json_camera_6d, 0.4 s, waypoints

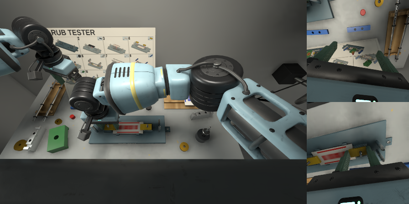R -172 97 508, 0 56 83, -100 1 0, 45. L -328 -69 522, 0 56 83, -93 -30 20, 110. Base. Head 0 56. Camera 514, 0 -56 -83
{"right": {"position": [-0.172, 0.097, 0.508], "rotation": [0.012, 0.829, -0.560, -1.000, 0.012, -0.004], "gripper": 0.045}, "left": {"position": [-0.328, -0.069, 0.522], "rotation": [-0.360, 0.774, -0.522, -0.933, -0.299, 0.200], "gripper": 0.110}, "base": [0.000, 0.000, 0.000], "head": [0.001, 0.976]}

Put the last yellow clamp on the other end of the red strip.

{"right": {"position": [-0.172, 0.097, 0.509], "rotation": [0.010, 0.829, -0.560, -1.000, 0.009, -0.003], "gripper": 0.057}, "left": {"position": [-0.327, -0.070, 0.523], "rotation": [-0.360, 0.773, -0.522, -0.933, -0.299, 0.200], "gripper": 0.110}, "base": [0.000, 0.001, 0.001], "head": [0.000, 0.975]}
